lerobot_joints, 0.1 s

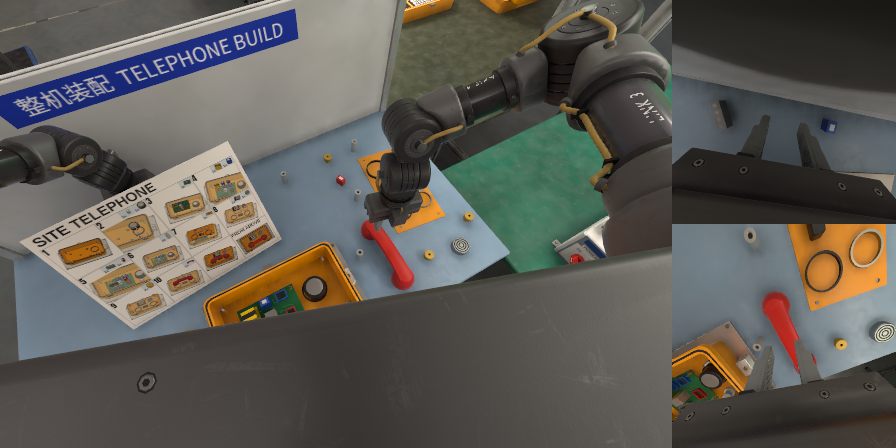R joints 84 25 -117 117 -65 -18 -6, 400 -181 932, 0 1 -100, 9 -100 -1, 30. L joints 74 40 -113 66 -44 -10 136, 616 428 866, 26 8 -96, 31 -95 0, 39. Torso joints 884. Base. Camera 112 -10 1559, 44 -8 -90, -17 -99 0
{"right_j1.pos": 83.6, "right_j2.pos": 24.9, "right_j3.pos": -117.0, "right_j4.pos": 116.6, "right_j5.pos": -65.0, "right_j6.pos": -18.2, "right_j7.pos": -6.1, "right_grip.pos": 27, "left_j1.pos": 74.3, "left_j2.pos": 39.8, "left_j3.pos": -112.6, "left_j4.pos": 66.2, "left_j5.pos": -44.2, "left_j6.pos": -10.2, "left_j7.pos": 136.5, "left_grip.pos": 35, "t1.pos": 883.5, "forward.pos": 0.0, "left.pos": 0.0, "turn_left.pos": 0.0}

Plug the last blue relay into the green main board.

{"right_j1.pos": 83.6, "right_j2.pos": 24.9, "right_j3.pos": -117.0, "right_j4.pos": 116.6, "right_j5.pos": -65.0, "right_j6.pos": -18.2, "right_j7.pos": -6.0, "right_grip.pos": 27, "left_j1.pos": 73.6, "left_j2.pos": 36.3, "left_j3.pos": -111.5, "left_j4.pos": 64.6, "left_j5.pos": -45.5, "left_j6.pos": -11.3, "left_j7.pos": 138.2, "left_grip.pos": 35, "t1.pos": 883.5, "forward.pos": 0.2, "left.pos": 0.0, "turn_left.pos": 0.0}
